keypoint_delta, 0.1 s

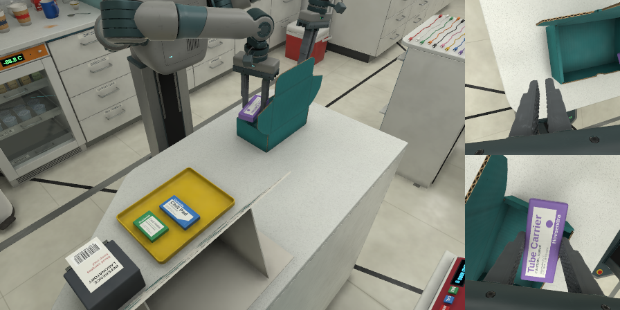R 58 590 885, -1 100 0, -88 -1 47, 51. L 235 532 1069, -17 97 -17, -68 -24 -69, 11. Base. Camera 718, -1 67 74, 100 2 0

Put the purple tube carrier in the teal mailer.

R552524546483499491519501508 L500500501500499499500499500
